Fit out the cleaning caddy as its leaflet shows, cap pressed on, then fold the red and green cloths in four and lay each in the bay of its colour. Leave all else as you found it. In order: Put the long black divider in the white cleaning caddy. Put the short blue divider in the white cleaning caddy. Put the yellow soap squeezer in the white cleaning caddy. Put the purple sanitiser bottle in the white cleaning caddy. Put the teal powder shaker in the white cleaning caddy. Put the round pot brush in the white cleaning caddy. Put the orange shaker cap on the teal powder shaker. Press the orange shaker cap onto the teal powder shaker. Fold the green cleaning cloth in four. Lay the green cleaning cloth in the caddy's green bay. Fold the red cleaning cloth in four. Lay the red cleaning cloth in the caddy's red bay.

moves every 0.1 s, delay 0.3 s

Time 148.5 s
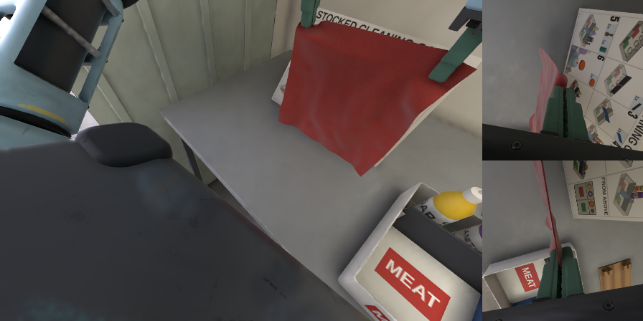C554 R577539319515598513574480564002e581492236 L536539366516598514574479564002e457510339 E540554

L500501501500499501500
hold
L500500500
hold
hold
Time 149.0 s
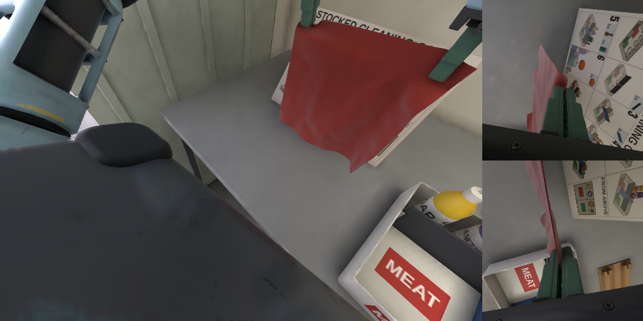C554 R577539319515598513574480564002e581492236 L536539367516598514574479564002e457510339 E540554

hold
hold
hold
hold
hold
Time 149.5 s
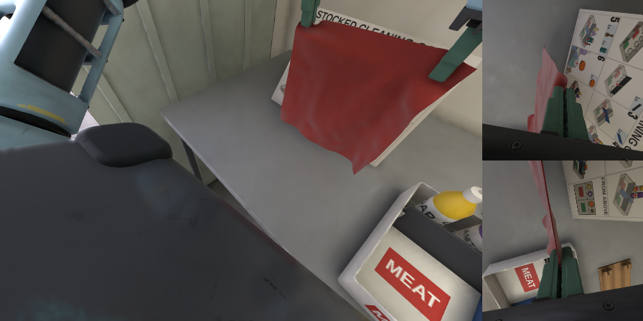C554 R577539319515598513574480564002e581492236 L536539366515598514574479564002e457509339 E540554

hold
hold
hold
hold
hold
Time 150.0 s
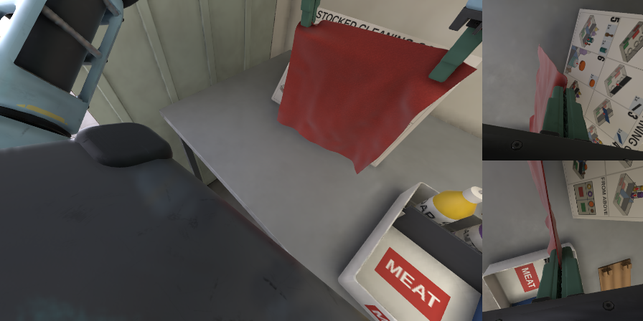C554 R577539319515598513574480564002e581492236 L536539366515598514574479564002e457509339 E540554

hold
hold
hold
hold
hold
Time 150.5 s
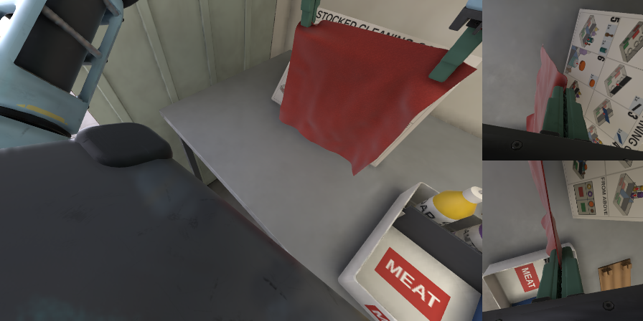C554 R577539319515598513574480564002e581492236 L536539366515598514574479564002e457509339 E540554

hold
hold
hold
hold
hold
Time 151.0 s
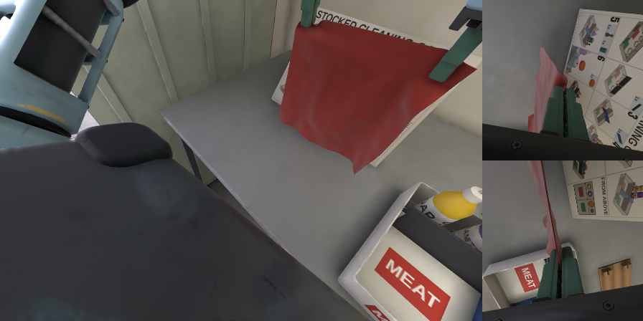C554 R577539319515598513574480564002e581492236 L536539367515598514574479564002e457509339 E540554

hold
R499501499 L498502499
R494511493500499499500 L492512495
R488522488 L486523491
R484528484499498500500 L482528488e474510506
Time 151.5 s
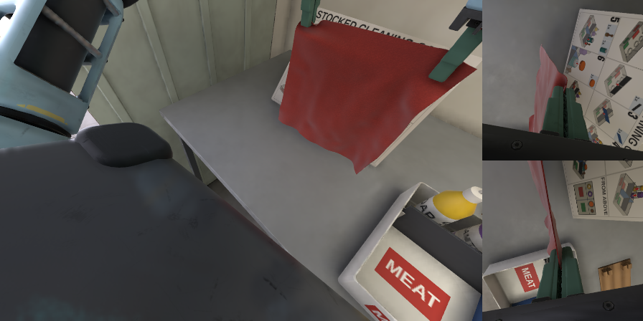C554 R577539319515598513574480564002e581492236 L536539366515598514574479564002e457510339 E540554

R483530483498497501500 L481529487499500501500
R482531481496496504500 L479531485497500504500
R480531480494496506500 L477533483494500507500
R478532479493495507500e508508501 L476533482493499508500
R477532479493494507500 L475533481494499508500
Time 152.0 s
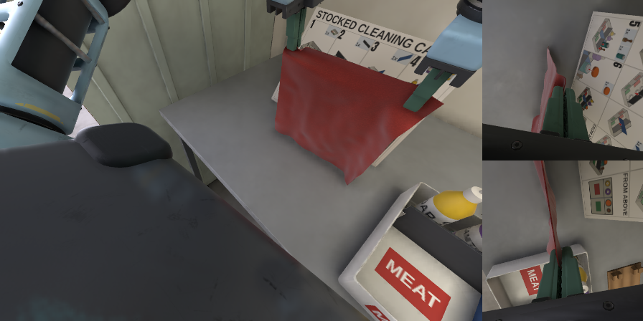C554 R570550313515598513572480567002e585491233 L529550361515598514574480564002e447514342 E540554

R477532478494493506500 L474533480495500508500
R476533478495492505500 L474534480495500507500
R477532478496489503500 L475532481e480510500
R477531478498487501500e502508504 L475532481
R477530478499485501500e500505504 L475530481
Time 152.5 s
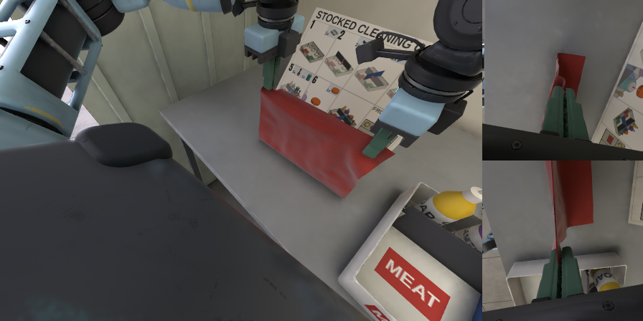C554 R558567302503600503566496575002e590497233 L517568351503600503576496565002e439522344 E540554

R476530478500485501500 L474531481
R477531478500485500500 L474532481
R479529479499486500500 L477529482
R487518486499491500500 L485518489
hold
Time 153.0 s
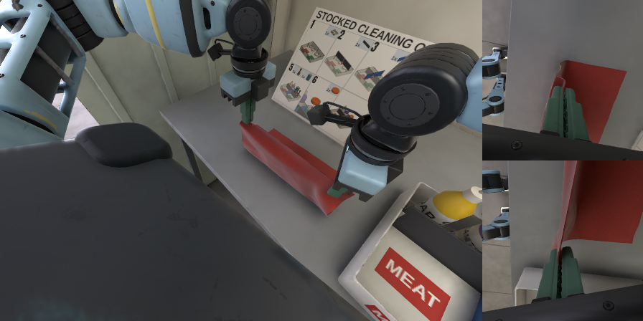C554 R545584291500600500546499589002e590501236 L504585340500600500576500565002e427528343 E540554

R501500498500499500500
L499501502
R501500499
hold
R503499500499501500500 L501499504
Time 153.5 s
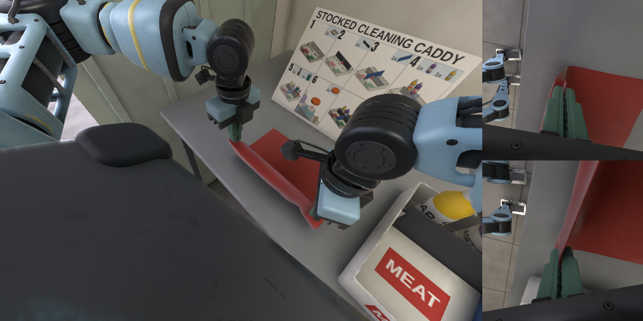C554 R539592286500600500534500594002e589503239 L497592334500600500576500565002e421532342 E540554

R512495508499505500500 L509495511
R522492517500511500500 L518492519
R529496522500513500500 L524496523501500502500
R531502524499514500500e503506501 L526502525
R532509525499514499500 L527509526e528498505
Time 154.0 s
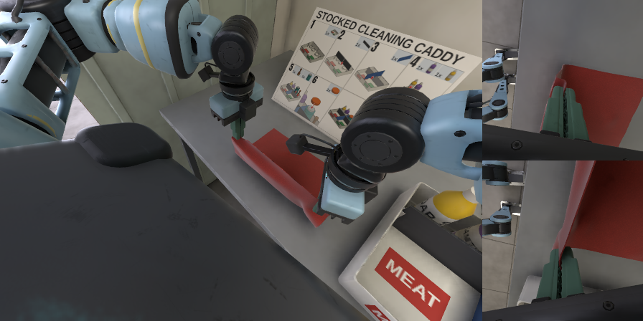C554 R542591289500600500539500592002e590504238 L500591337500600500576500565002e423532343 E540554

R531514526500514499500 L526514526
R530519524500513500500 L525518524
R528521521500512500500 L523521521
R523522517500510499500 L519522518
R518522514501507499500 L515523515
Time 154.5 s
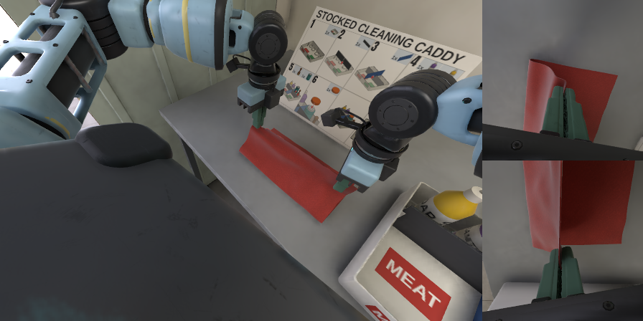C554 R558594302500600500561500579002e592508239 L514594349499600500576501565002e437531345 E540554

R515523513501506499500 L513524513
R514523511500506500510 L512524512501500500510
R514520510500505500507e497514507 L511520511501500500507
R512516510500503500522 L510516510500500500520
R508508509 L509508508
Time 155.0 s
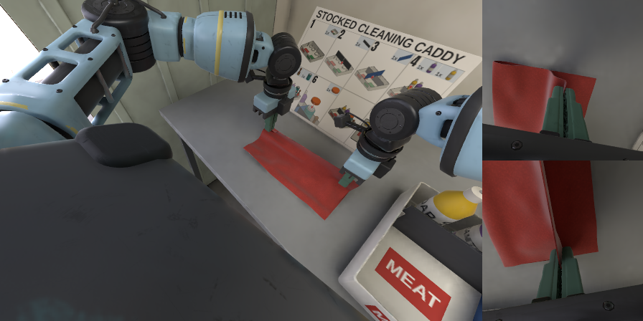C554 R568606310500600500573500569002e592519244 L523607357499600500576501565002e448537346 E540554

R507503507500501500521 L508503506500500500522e511500499
R508501509 L509501508e510497498
R510504510 L510503510
R512503512 L512503512
R513502513 L513502512
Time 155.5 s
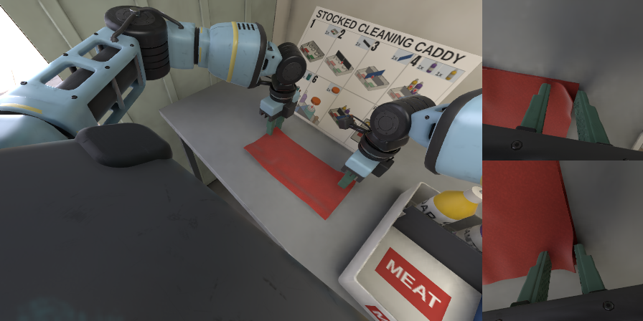C554 R573611315500600499576501566030e591525247 L528612362499600500576501565030e455540346 E540554

R508500508 L509500508
R502500503
hold
R500500500
R501498500 L500499500
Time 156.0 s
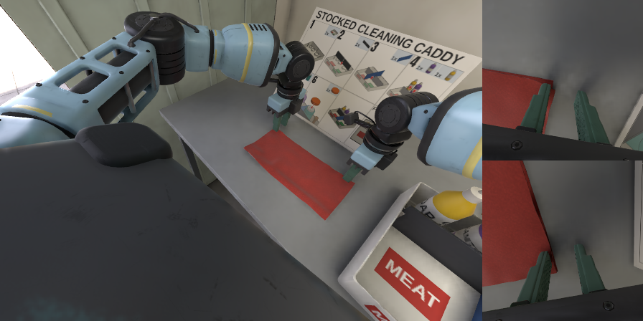C554 R579613320500600499575501566030e589531249 L533614367499600500576501565030e462542344 E540554

R501487500 L500492500
R500477500500498500503 L500485500
R499479499501491500500 L500484500
R499487499501485500500 L500489500
R499490499500483500500
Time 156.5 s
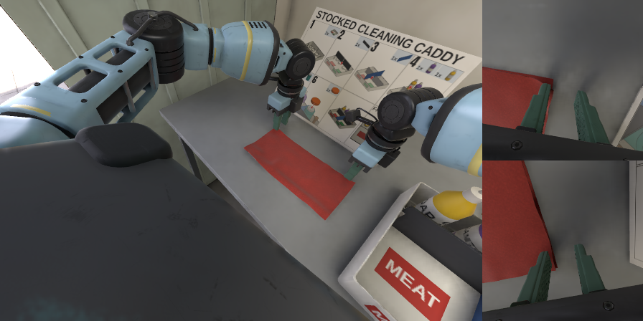C554 R579609320500600500575500566030e589530249 L533611367499600500576501565030e462542344 E540554

R498492497500482501504e503494497 L500499500
R496493496501482501500 L499500500
R496494495501482501500
R496496494501482501500
R497497495501483500503
